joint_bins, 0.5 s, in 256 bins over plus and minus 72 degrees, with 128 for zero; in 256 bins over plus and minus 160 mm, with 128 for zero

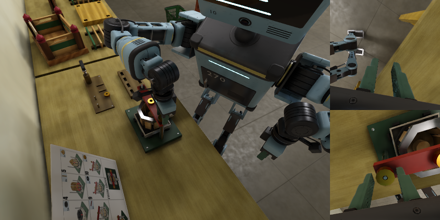R joints 132 32 -91 110 104 -92 -73, 449 -109 1004, 0 0 -100, -49 -87 0, 40. L joints 148 65 -107 139 -74 87 -24, 341 257 981, 0 0 -100, 99 -11 0, 24. Torso joints 389. Base. Camera 774 129 1566, -50 -35 -79, -60 80 3

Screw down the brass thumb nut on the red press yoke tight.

129 128 126 128 129 129 152 7 128 128 128 128 128 128 128 56 128 128 128 128
